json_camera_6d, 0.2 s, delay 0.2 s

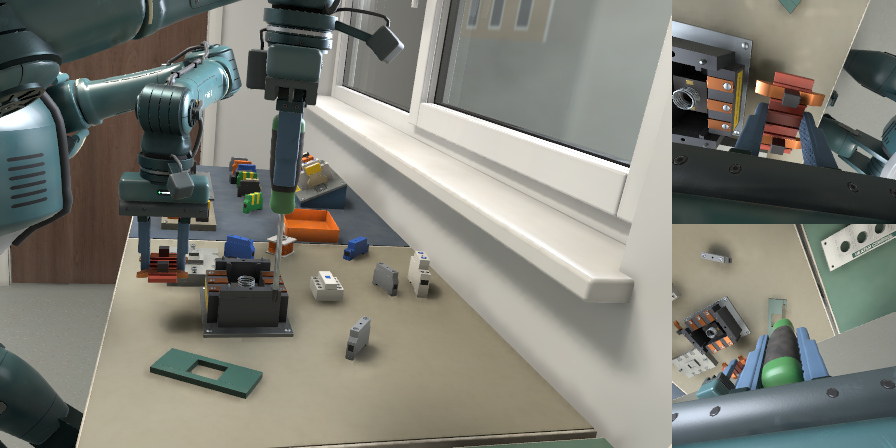R -50 -55 602, -12 95 30, 2 30 -95, 29. L -237 53 814, -11 95 30, -96 -3 -26, 35. Base. Camera 402, 12 -95 -29
{"right": {"position": [-0.050, -0.055, 0.602], "rotation": [0.993, 0.109, 0.052, 0.016, 0.304, -0.952], "gripper": 0.029}, "left": {"position": [-0.237, 0.053, 0.814], "rotation": [0.240, 0.316, -0.918, -0.965, -0.029, -0.262], "gripper": 0.035}, "base": [0.000, 0.000, 0.000]}

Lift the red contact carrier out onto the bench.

{"right": {"position": [-0.050, -0.056, 0.602], "rotation": [0.993, 0.109, 0.052, 0.016, 0.304, -0.952], "gripper": 0.000}, "left": {"position": [-0.245, 0.114, 0.833], "rotation": [0.239, 0.316, -0.918, -0.964, -0.033, -0.262], "gripper": 0.028}, "base": [0.000, 0.000, 0.000]}
